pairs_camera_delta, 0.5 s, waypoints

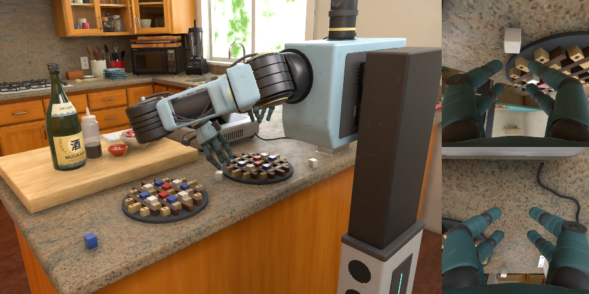R 162 -118 1428, 3 95 32, 74 -23 63, 34, tips 19 -25 131, 19 25 131, -19 25 131, -19 -25 131. L 11 42 1122, 53 83 17, 20 -31 93, 32, tips 18 24 131, 19 -24 131, -19 -24 131, -19 23 131. Base. Camera 469, -2 -95 -32

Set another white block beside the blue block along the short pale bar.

R: position x=+0 y=+0 z=+0 grip=+1 thumb thumb_x=+0 thumb_y=+0 thumb_z=+0 index index_x=+0 index_y=+0 index_z=+0 middle middle_x=+0 middle_y=-1 middle_z=-1 ring ring_x=+0 ring_y=+0 ring_z=+0 | L: position x=-3 y=+31 z=+6 rotation rx=+0.1 ry=+2.6 rz=+0.3 grip=-1 index index_x=+0 index_y=+0 index_z=+0 middle middle_x=+0 middle_y=+0 middle_z=+0 ring ring_x=+0 ring_y=+0 ring_z=+0 | base forward=+0 left=+0 turn_left=+0.0
